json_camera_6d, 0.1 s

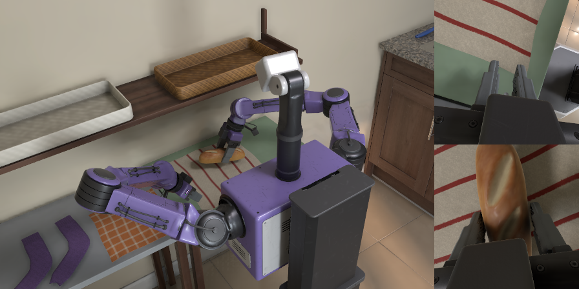R 20 40 1759, -36 83 43, -35 -54 77, 62. L -77 178 1573, 49 40 78, 66 41 -63, 22. Base. Camera 1135, -6 -80 -59
{"right": {"position": [0.020, 0.040, 1.759], "rotation": [-0.867, -0.123, -0.483, -0.349, -0.541, 0.765], "gripper": 0.062}, "left": {"position": [-0.077, 0.178, 1.573], "rotation": [0.567, -0.821, 0.062, 0.663, 0.410, -0.627], "gripper": 0.022}, "base": [0.000, 0.000, 0.000]}

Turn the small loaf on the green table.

{"right": {"position": [0.008, 0.066, 1.752], "rotation": [-0.804, -0.046, -0.593, -0.498, -0.492, 0.714], "gripper": 0.060}, "left": {"position": [-0.069, 0.186, 1.575], "rotation": [0.567, -0.821, 0.061, 0.662, 0.411, -0.626], "gripper": 0.022}, "base": [0.000, 0.000, 0.000]}
